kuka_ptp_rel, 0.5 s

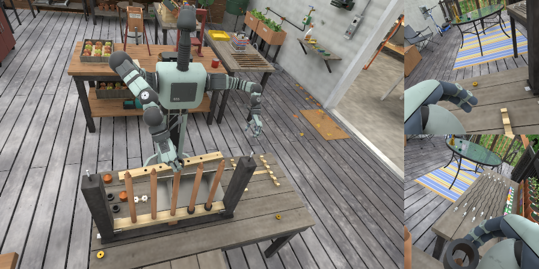R joints 142 21 34 82 22 -28 -1, 619 -122 1155, -5 43 -90, 100 -5 -8, 35, tips 13 16 104, 20 64 105, 6 63 105, -8 36 47. L joints 122 135 77 137 67 4 -53, 301 401 959, 21 -45 -87, -90 -43 0, 53, tips 13 -6 105, 20 -72 105, 5 -72 105, -8 -33 55. Torso joints 746. Base. Camera 1131 -265 1814, -67 29 -68, 26 95 15

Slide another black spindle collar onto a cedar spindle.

R: PTP_REL {A1 -4.68, A2 1.53, A3 -1.14, A4 4.53, A5 -3.00, A6 8.04, A7 -0.57}
R: GRIP(20.3)
L: GRIP(53.6)
